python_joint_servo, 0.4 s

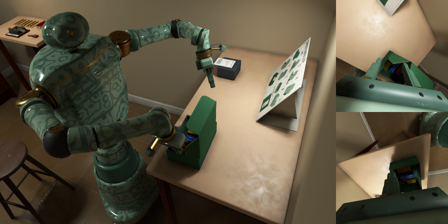R joints 108 21 -107 83 -95 75 -55, 544 -48 208, 12 25 -96, -99 -1 -12, 0. L joints 79 66 -61 109 115 -103 109, 497 321 255, 34 -16 -93, 54 -78 33, 56. Torso joints 382. Base. Camera 911 -503 983, -47 55 -69, 83 55 -12
right.servo_j([1.882, 0.365, -1.875, 1.441, -1.660, 1.303, -0.952])
right.gripper.move(0.000)
left.servo_j([1.381, 1.147, -1.060, 1.905, 2.001, -1.790, 1.911])
left.gripper.move(0.056)
torso.move(0.382)
base.move(0.000, 0.000, 0.000)

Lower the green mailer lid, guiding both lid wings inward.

right.servo_j([1.862, 0.309, -1.895, 1.331, -1.630, 1.355, -1.138])
left.servo_j([1.431, 0.852, -1.167, 1.314, 2.188, -1.939, 1.930])
